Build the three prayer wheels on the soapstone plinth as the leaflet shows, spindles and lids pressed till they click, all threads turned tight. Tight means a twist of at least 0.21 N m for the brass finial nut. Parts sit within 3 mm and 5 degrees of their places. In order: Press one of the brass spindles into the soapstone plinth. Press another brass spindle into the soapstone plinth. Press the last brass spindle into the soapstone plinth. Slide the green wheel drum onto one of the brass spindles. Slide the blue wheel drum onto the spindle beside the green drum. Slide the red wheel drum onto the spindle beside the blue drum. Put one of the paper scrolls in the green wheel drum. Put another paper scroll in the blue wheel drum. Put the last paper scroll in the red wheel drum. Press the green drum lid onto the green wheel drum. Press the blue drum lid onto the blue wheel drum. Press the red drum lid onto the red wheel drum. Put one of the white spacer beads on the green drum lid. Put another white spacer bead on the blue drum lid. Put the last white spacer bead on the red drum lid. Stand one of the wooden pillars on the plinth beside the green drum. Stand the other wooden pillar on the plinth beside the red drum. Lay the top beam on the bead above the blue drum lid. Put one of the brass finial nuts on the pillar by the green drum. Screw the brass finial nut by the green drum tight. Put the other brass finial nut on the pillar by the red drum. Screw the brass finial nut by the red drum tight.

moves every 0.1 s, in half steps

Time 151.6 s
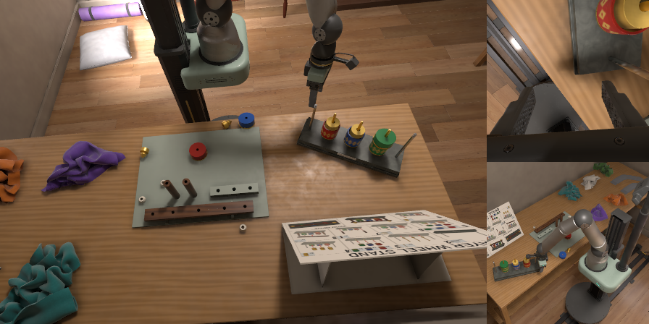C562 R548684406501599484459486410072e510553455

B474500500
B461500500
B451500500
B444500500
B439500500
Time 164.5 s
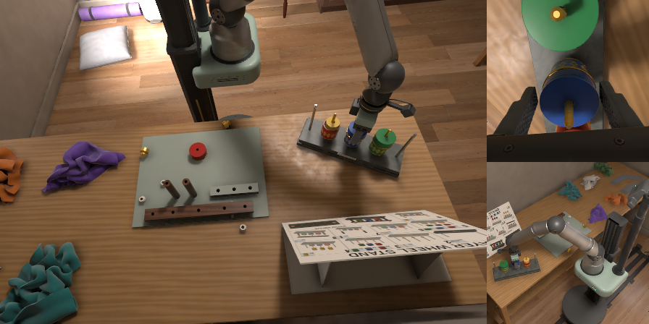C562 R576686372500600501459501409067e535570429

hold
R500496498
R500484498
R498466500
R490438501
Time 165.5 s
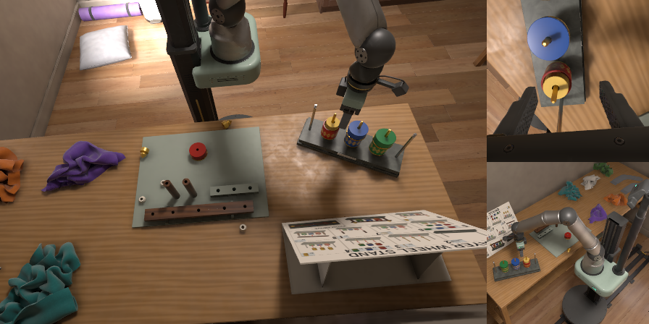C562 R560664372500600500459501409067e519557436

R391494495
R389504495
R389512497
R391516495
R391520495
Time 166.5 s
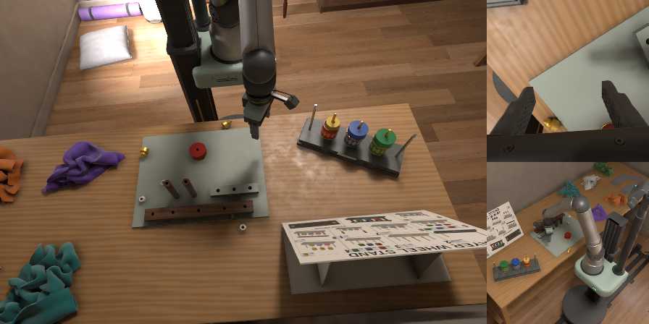C562 R500672371501600501459501409072e496549435

R393526497
R395528497
R395532497
R395536495
R397540495
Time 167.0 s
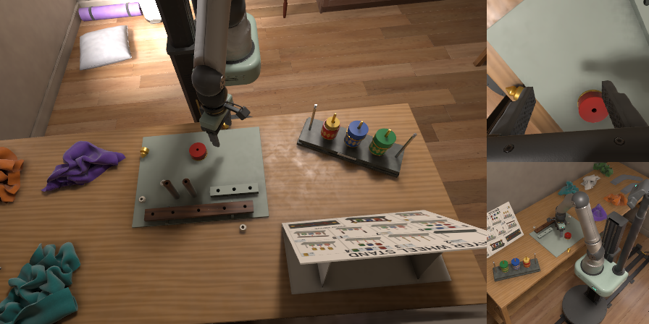C562 R470680371501600501459501409072e489552425

R401544496
R413556497
R429562497
R458554498
R484538500
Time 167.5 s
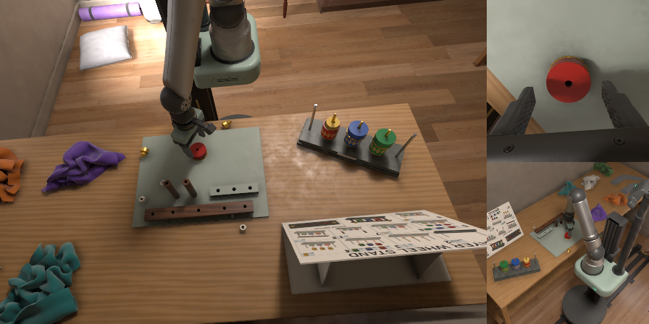C562 R450695370501600501459501409072e478560410

R498520500
hold
hold
hold
R502510500
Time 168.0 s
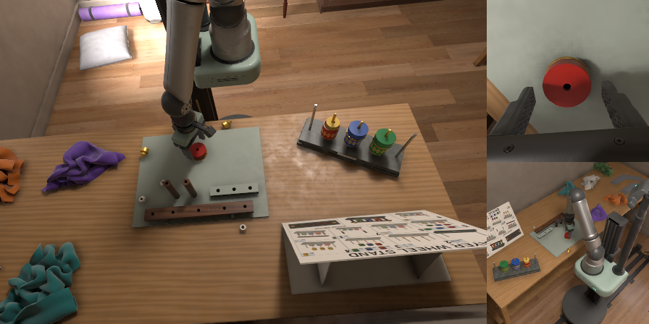C562 R449697370500600501459501409072e477562408

R502520502
R500526502
R500526500498500500500
R500526500
R500522500
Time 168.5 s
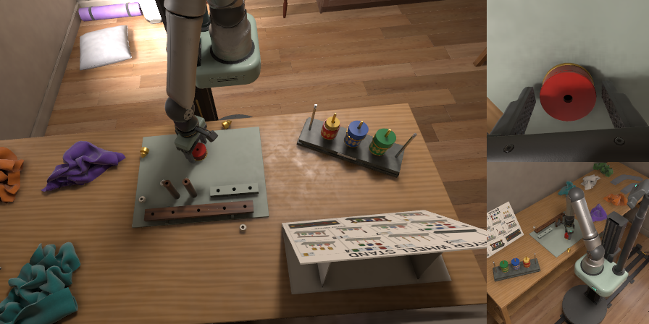C562 R450704371500600500459500409072e475565404

R500512500
hold
R500500500
R502500500500500500471
hold
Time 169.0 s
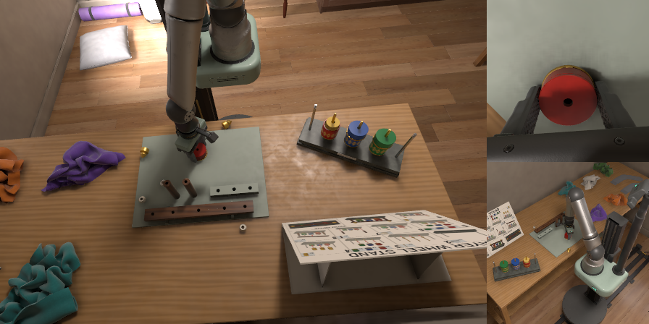C562 R450705370500600500459500409056e474566403

R500500500
hold
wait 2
R500484500e517492508
R506466501e526482521
R528446503e537468542
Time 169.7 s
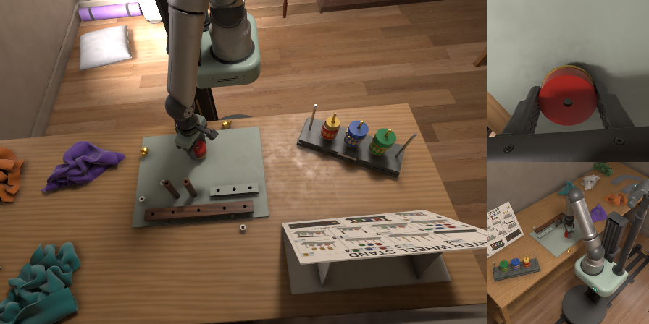C562 R451700371500600500459500409056e477564405

R553432505e546458560
R575432508
R590440511
R596448512
R600452512
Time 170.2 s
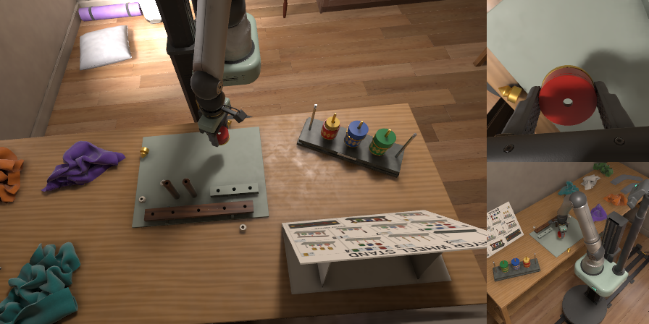C562 R473683373500600500459500409056e490553423

R600458512
R602460512
R604462511
R604464511
R604464509
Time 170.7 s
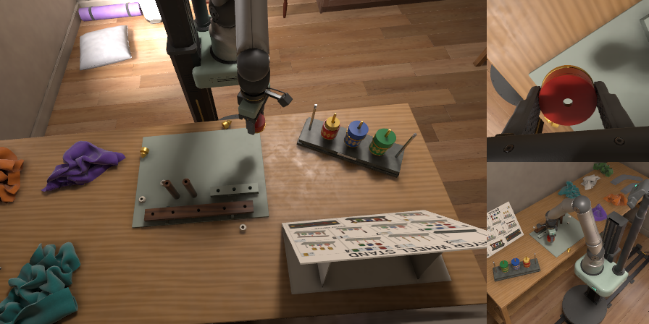C562 R502673375500600500459500409056e497549437

R604464509
R604464511
R606466513
R606468511
R606472511
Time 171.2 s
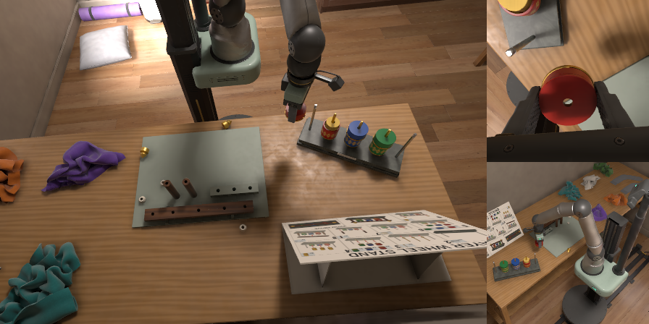C562 R531663378500600500459500409056e502548443

R606476513
R606484513
R602502510
R589518509
R555530506
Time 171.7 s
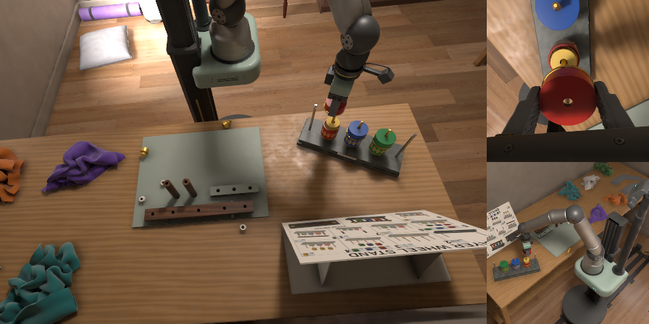C562 R557663380500600500459500409056e514553442

R520530502
R504518500
R500506500
hold
hold
R500514500
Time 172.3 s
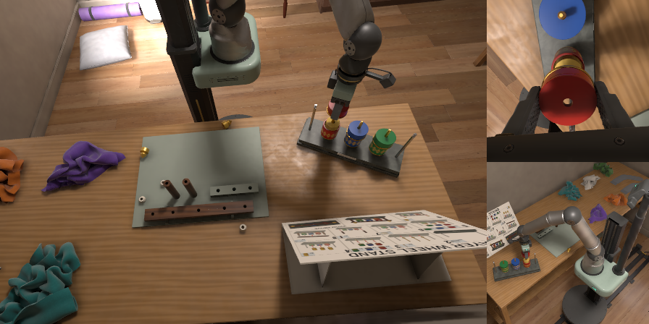C562 R558667380500600500459500409056e517554441

R500528500
R500536500
R500538500
R500534498
R500526498
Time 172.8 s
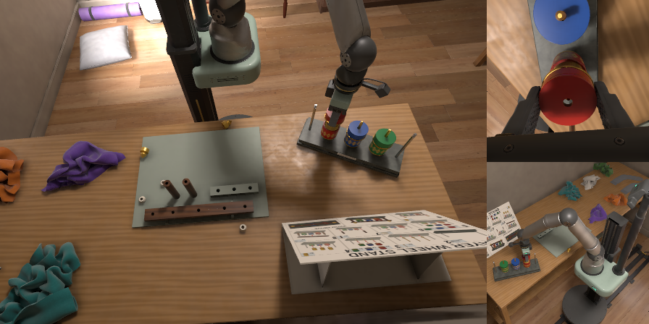C562 R558676380500600500459500409056e522557437

R498526500
R500530500
R500530500
R500526500
R500522500
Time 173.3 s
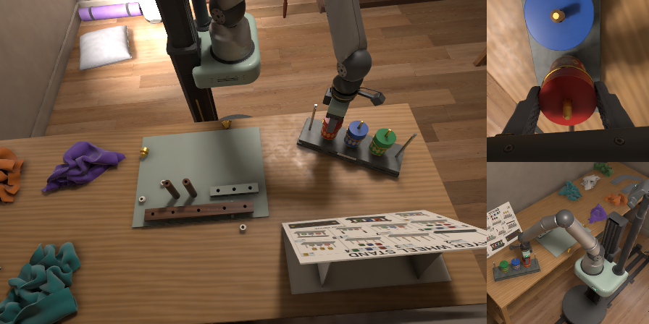C562 R558683380500600500459500409056e525560434

R500522500
R500520500
R500522500
hold
R500524500
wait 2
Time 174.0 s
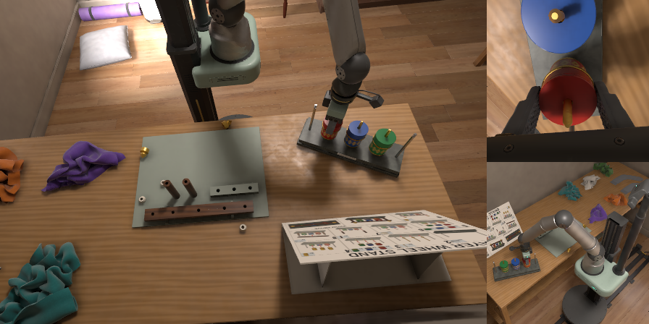C562 R558685380500600500459500409056e526561433

R500514500
R500506500500500500512
hold
R500504500
hold
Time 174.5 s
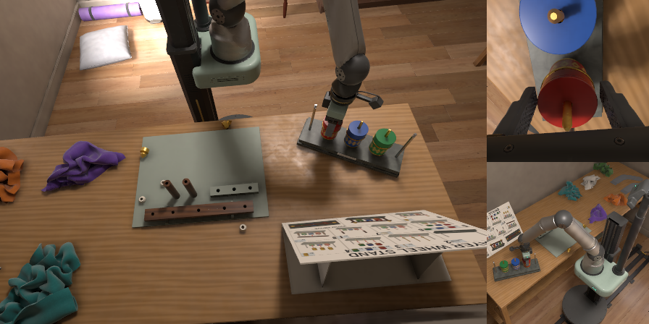C562 R558686380500600500459500409068e526562433

R500496500
R500484500
R500466500
R498438498500506500500
R491416491500512500500
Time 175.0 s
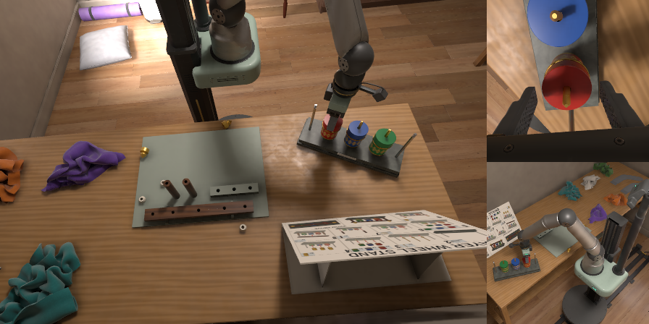C562 R558676380500600500456500410068e522558436

R478406478500514500500
R464414461500518500500
R448440443500520502500
R436466428500522502467
R430492421500524500500e503512468
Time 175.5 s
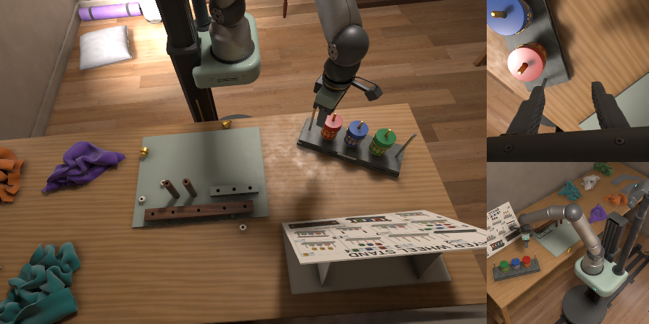C562 R545659366500600500440500420037e513553438

R428512421500526500500
R428526421500526500500
R428532423500522500500
R430536425500518500500
R432540425500516500500
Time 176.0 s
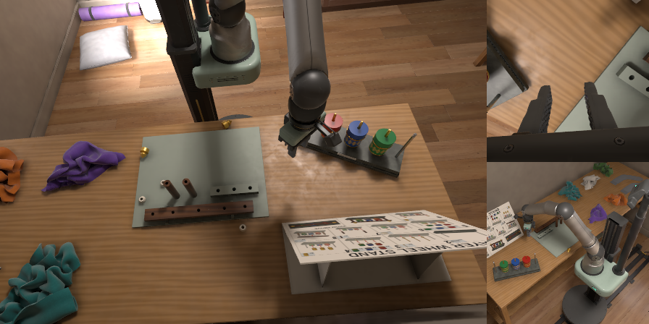C562 R525666345500600500425500434035e515560424

R432542423500516500500
R432540425498518500500
R432542427498518500500
R430544427500520500500
R432546427500526500500
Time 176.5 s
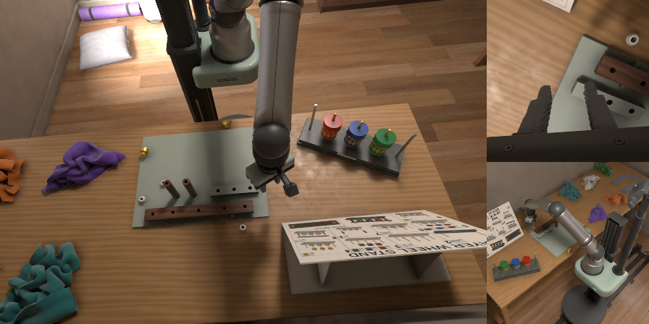C562 R505678325500600501414501449035e512573404

R434550428498528500500
R437554430498520500500
R439560434498512500500
R448568443498508500500
R461572456500508500500
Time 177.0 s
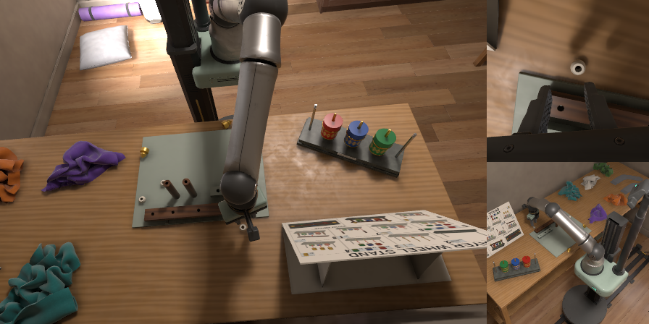C562 R489695308500600500407500462035e505591386

R479560476500506500500
R493540491
R500518498
hold
hold
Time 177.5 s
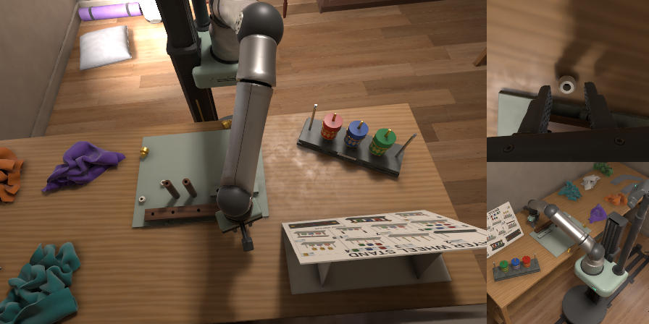C562 R487702305500600500407500464035e503598382

hold
R500508500
R502514500
R502520500
R500520500
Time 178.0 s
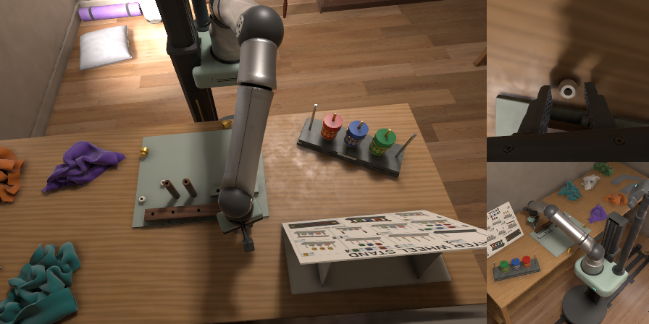C562 R487706306500600500407500464035e503599381

R500520500
R500514500
R500508500
hold
hold
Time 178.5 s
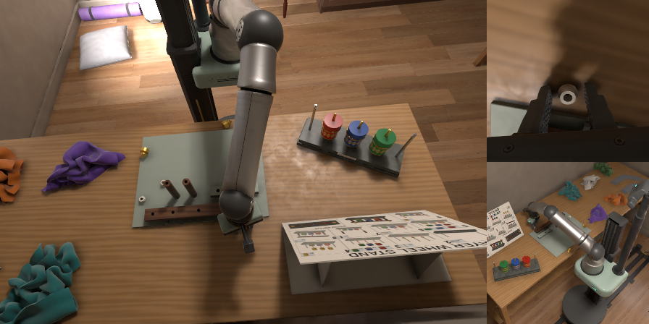C562 R487708305500600500407500464035e503601380

R500500500500500500474
hold
hold
hold
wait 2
R500488500
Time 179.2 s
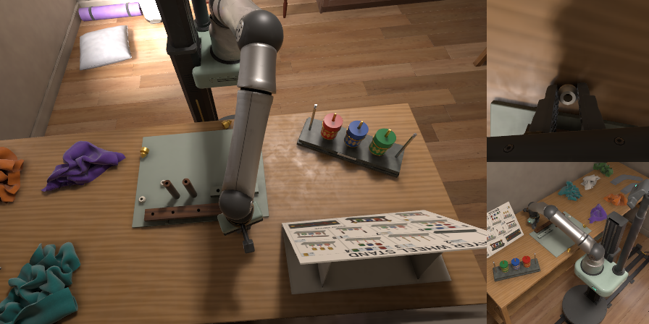C562 R487708305500600500407500464020e503601380

R504470504
R519450512500496500500
R538436522500492500500
R558436534500492500500
R571442541500494500500e543450548
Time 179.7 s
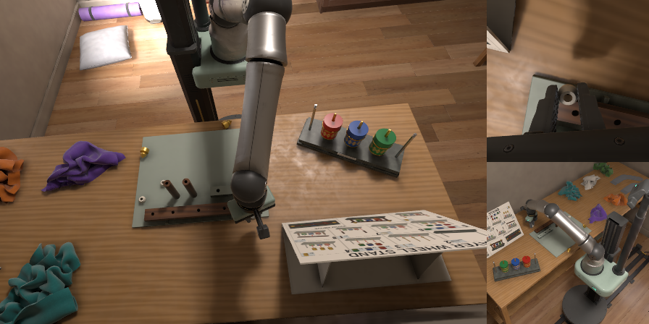C562 R497693311500600500408500460020e507590387

R577450544500488502500
R581456546500480502500
R581460546502476500500
R581462548502476500500
R583464548500478500500
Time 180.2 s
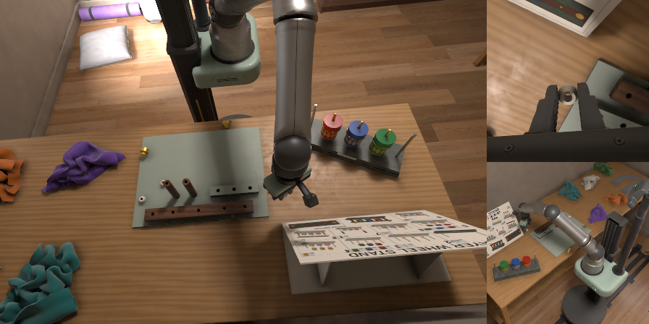C562 R519682323500600500418500443020e517579401

R586464550500480500500
R585468548502482500500
R585468548502484500500
R586468550500484500500
R584468550500484500500
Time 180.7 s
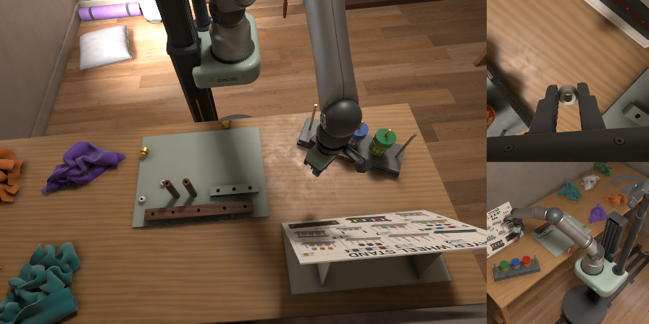C562 R543672336500600500429500430020e524572413

R586470550500484500500
R586472550500484500500
R586470550500482500500
R586472550502478500500
R586476550502474500500
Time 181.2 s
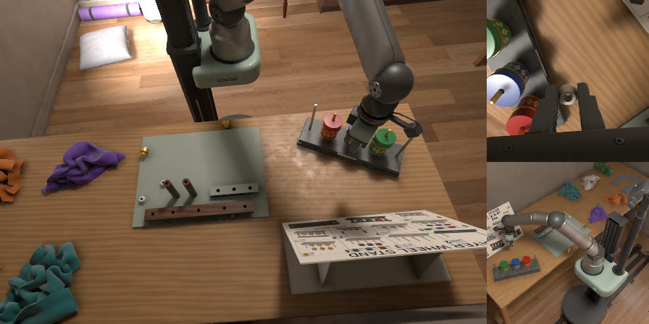C562 R567665349499600500443500418020e530569423

R588478549500472500500
R586484550500478500500e531510527
R588492549500486500500
R581508546500490500500
R566522539500492498500
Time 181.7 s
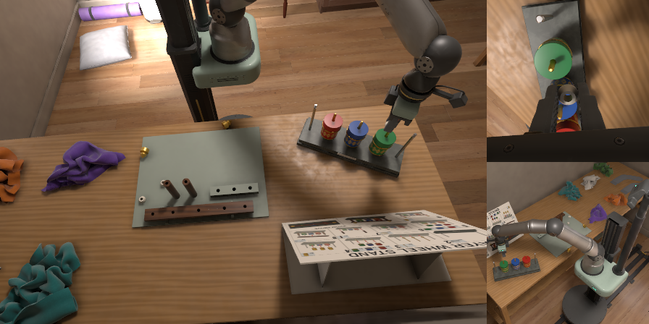C562 R590663362499600500457500410020e538572429

R541530524500494498500
R517526508500496500500
R502518500
hold
hold
hold
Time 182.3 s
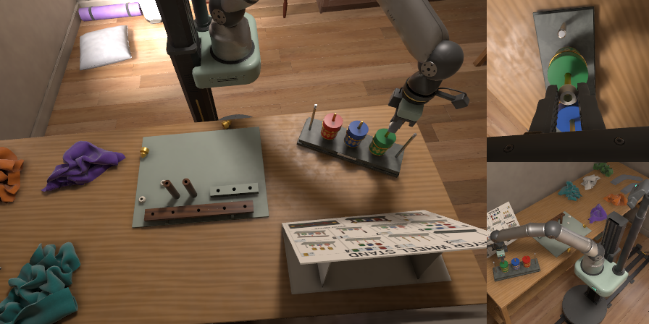C562 R594668364499600500459500409020e541575429

R500508500
R500516500
R500520500
R500520500500500498500
R500522500
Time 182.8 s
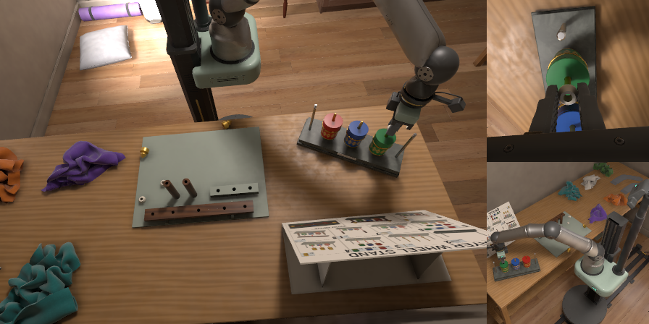C562 R594672364500600500459500409020e542576428

R500524500
R502528500
R500526500
R500522500
R500516500
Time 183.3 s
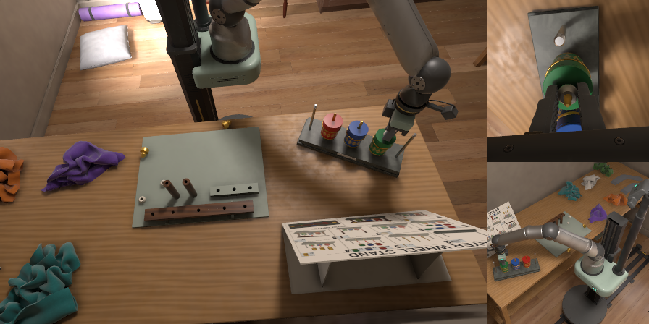C562 R594679364500600500459500409020e543579427

R500508500
hold
hold
R500500500
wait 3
R500500500500500500512
hold
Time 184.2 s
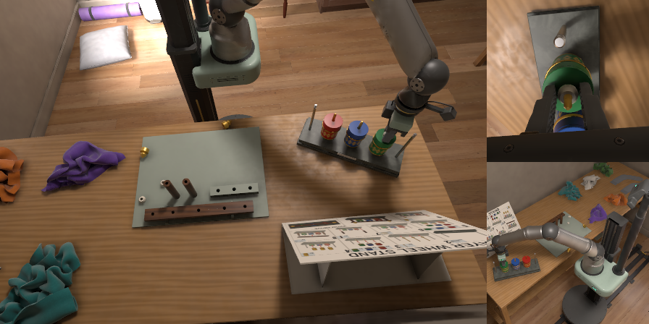C562 R594679364500600500459500409032e544579427

hold
hold
R500496500
R500484500
R494464499
R482438498500502500500
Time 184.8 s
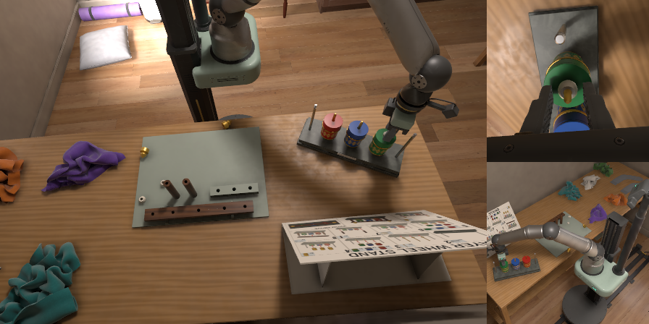C562 R594675364500600500459500409032e542577428

R461426494
R435434491500502500500
R414454487500504502503
R402474486500506502500
R396488485500506500500
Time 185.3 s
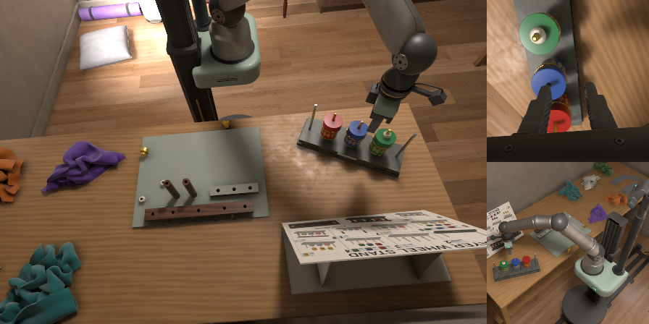C562 R575661362500600500456500410035e530565431

R396498485500506500500
R396504485
R396510485500504502500
R396510485500504500500
R396510485500504500500
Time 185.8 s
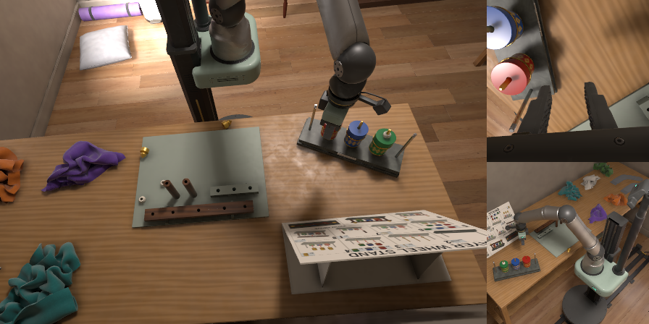C562 R546662358500600499452500412035e517558431

R396508485500504500500
R398508484500504502500
R396508485500504502500
R396510485500504500500
R396510485
